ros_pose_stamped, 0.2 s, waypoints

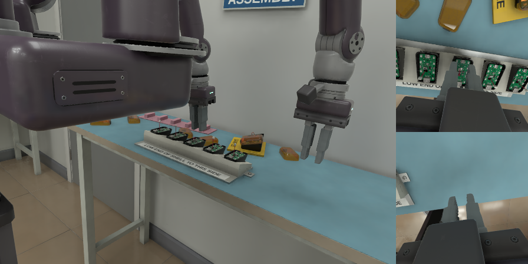R 373 -343 116, 0 1 -100, 1 -100 -1, 18. L 432 2 87, 11 -5 -99, -1 -100 5, 18. Base. Camera -181 -448 302, 77 57 -30, 61 -79 8
right_pose: {position: {x: 0.3725, y: -0.3430, z: 0.1164}, orientation: {x: -1.000, y: -0.003, z: 0.002, w: 0.004}}
right_gripper: {position: 0.0181}
left_pose: {position: {x: 0.4323, y: 0.0019, z: 0.0873}, orientation: {x: 0.998, y: -0.001, z: 0.057, w: 0.027}}
left_gripper: {position: 0.0180}
base: {forward: 0.0000, left: 0.0000, turn_left: 0.000}

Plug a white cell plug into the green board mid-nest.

right_pose: {position: {x: 0.3725, y: -0.3428, z: 0.1164}, orientation: {x: -1.000, y: -0.003, z: 0.002, w: 0.004}}
left_pose: {position: {x: 0.4343, y: 0.0003, z: 0.0885}, orientation: {x: 0.999, y: 0.000, z: -0.042, w: 0.000}}
base: {forward: -0.0001, left: 0.0000, turn_left: 0.000}
